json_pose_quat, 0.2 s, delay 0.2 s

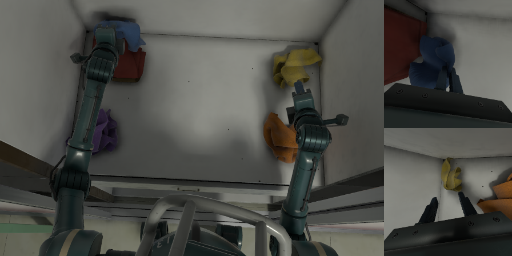R 532 -281 942, 77 -7 -64, -62 -34 -71, 50. L 714 263 938, 88 2 -48, 48 -1 88, 8. Base. Camera 146 15 1916, 27 0 -96, 5 -100 1
{"right": {"position": [0.532, -0.281, 0.942], "rotation": [0.220, -0.731, 0.532, -0.365], "gripper": 0.050}, "left": {"position": [0.714, 0.263, 0.938], "rotation": [0.352, 0.608, 0.610, 0.366], "gripper": 0.008}, "base": [0.000, 0.000, 0.000]}

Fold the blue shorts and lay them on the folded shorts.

{"left": {"position": [0.713, 0.263, 0.934], "rotation": [0.353, 0.608, 0.609, 0.367], "gripper": 0.005}}
